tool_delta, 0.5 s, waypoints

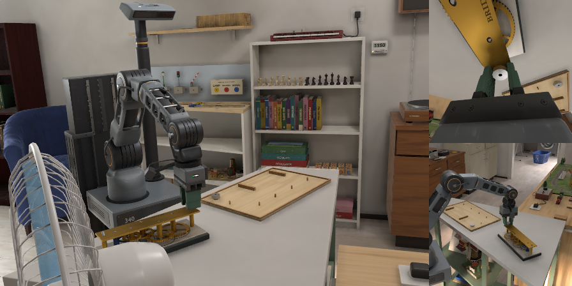R -85 419 1065, 0 100 1, -42 0 91, 27. Base. Camera 512, -1 24 97, 100 5 0

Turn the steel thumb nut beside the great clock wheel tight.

R501501500500501637492 B500500500
